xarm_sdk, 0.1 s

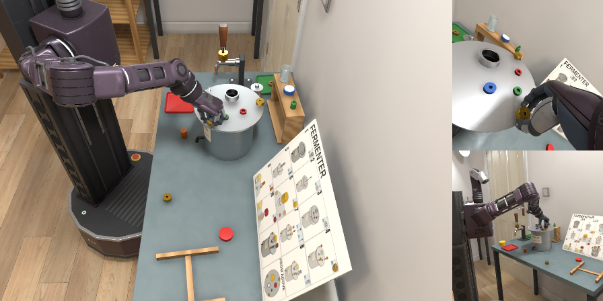R 491 18 943, -1 -1 -100, 90 43 -1, 19, tips 13 21 104, 20 53 105, 5 53 106, -8 34 51, -17 33 46. Base. Camera 906 -641 1722, -31 57 -76, 87 49 1
arm.set_servo_cartesian([491.5, 17.9, 942.5, -179.4, 0.1, 115.7])
arm.set_gripper_position(205)
arm.move_thumb(12.8, 21.0, 104.4)
arm.move_index(20.2, 53.1, 104.8)
arm.move_middle(5.0, 52.9, 105.6)
arm.move_ring(-8.0, 33.6, 51.5)
arm.move_little(-17.3, 33.3, 46.2)
base.move(0.0, 0.0, 0.0)

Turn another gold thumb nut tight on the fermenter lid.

arm.set_servo_cartesian([491.5, 17.9, 943.1, -179.4, 0.1, 89.6])
arm.set_gripper_position(46)
arm.move_thumb(13.8, 38.0, 99.9)
arm.move_index(19.1, 45.8, 102.8)
arm.move_middle(4.9, 43.6, 101.6)
arm.move_ring(-8.1, 33.6, 50.1)
arm.move_little(-17.6, 33.3, 44.7)
base.move(-0.1, 0.0, 0.0)
